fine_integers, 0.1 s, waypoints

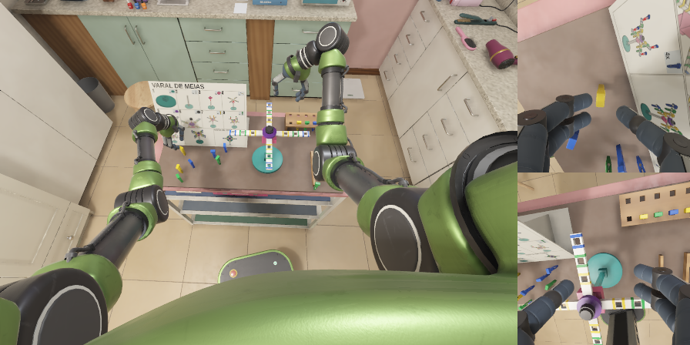R 675 -253 338, 9 12 -99, -29 -95 -15, 65, tips 0 -42 145, 12 41 147, -12 41 147. L 712 221 118, 0 -1 -100, 77 -63 1, 26, tips 0 22 145, 12 -21 146, -12 -21 147. Base. Camera 97 -14 934, 43 -10 -90, -22 -98 0
67509,-25336,33773,-29693,4484,-1041,6529,0,-4157,14504,1152,4087,14667,-1151,4077,14672,71242,22122,11819,28330,13438,5,2618,0,2246,14540,1151,-2084,14639,-1152,-2082,14667,0,0,0

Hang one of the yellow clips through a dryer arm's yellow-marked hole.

67509,-25331,33775,-29740,4450,-1079,6583,0,-4233,14506,1152,4145,14664,-1151,4136,14669,70879,22200,9413,28375,13397,35,2612,0,2253,14536,1152,-2102,14602,-1152,-2071,14673,14,20,2
